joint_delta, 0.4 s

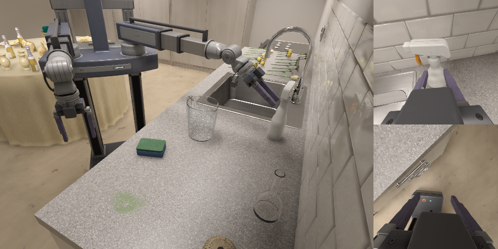R joints -8 66 100 0 -90 8, 611 -90 52, 0 0 -100, 0 -100 0, 80. L joints 33 91 118 -8 -36 10, 716 620 153, 64 51 -58, 62 -78 0, 40. Torso joints 711. Camera 1315 77 519, -79 26 -55, 30 95 2

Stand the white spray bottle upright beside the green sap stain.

L503517516505499494500
